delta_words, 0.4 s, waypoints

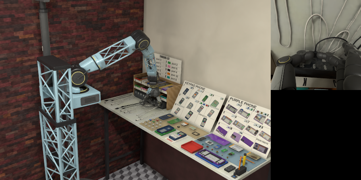R 177 1031 2470, 8 99 15, -74 -5 67, 7, tips 0 -18 159, 30 95 177, 0 13 161, -30 95 176. Camera 1063, 0 34 94, 100 -1 0

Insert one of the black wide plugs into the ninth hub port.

R right 6 away 4 tipaway 0 close 7t500511494i500501499m500483490r500500500
